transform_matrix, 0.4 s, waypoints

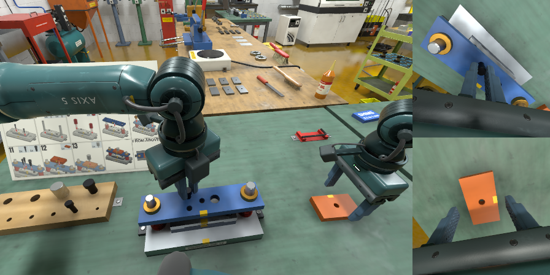R 305 -351 49, 0 0 -100, 100 -4 0, 76. L 329 -6 119, 1 1 -100, 49 -87 0, 13. Base. Head -8 40. Camera 113 -12 427, 76 -11 -64, -14 -99 0
right matrix: 0.036 0.999 0.002 0.305 0.999 -0.036 0.003 -0.351 0.003 0.002 -1.000 0.049; gripper: 0.076
left matrix: 0.871 0.491 0.013 0.329 0.491 -0.871 0.013 -0.006 0.017 -0.005 -1.000 0.119; gripper: 0.013
base: 0.000 0.000 0.000
head: -0.140 0.698

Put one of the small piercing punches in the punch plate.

right matrix: 0.036 0.999 0.002 0.306 0.999 -0.036 0.003 -0.351 0.003 0.002 -1.000 0.049
left matrix: 0.871 0.491 0.012 0.329 0.491 -0.871 0.007 -0.007 0.014 0.000 -1.000 0.109; gripper: 0.000
head: -0.138 0.699
